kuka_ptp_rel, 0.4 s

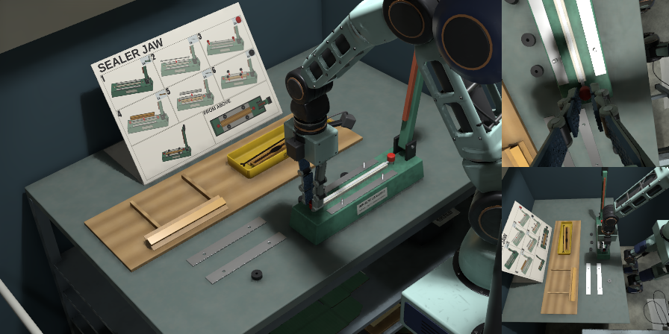R joints -28 21 -21 120 11 41 90, 431 69 90, 1 0 -100, -100 -1 -1, 17. Torso joints 373. Base. Camera -523 875 1151, 65 -45 -61, -61 -79 -8

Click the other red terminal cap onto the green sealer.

PTP_REL {A1 -0.36, A2 -0.95, A3 -0.27, A4 0.00, A5 -0.54, A6 0.78, A7 0.51}
GRIP(9.0)
